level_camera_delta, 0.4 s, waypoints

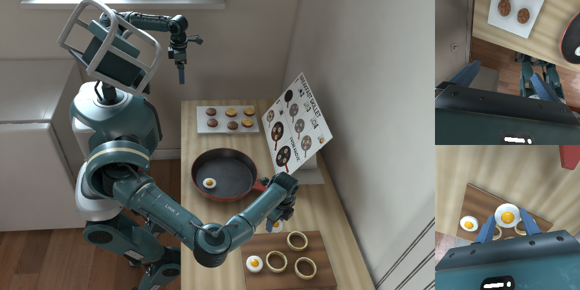R 224 980 626, 1 100 1, 72 -1 70, 53. L -131 786 1221, 0 100 0, 17 0 -99, 110. Base. Camera 1068, 2 70 71, 100 -3 0

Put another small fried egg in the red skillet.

R437500642500495500498 L500500500 B500500500
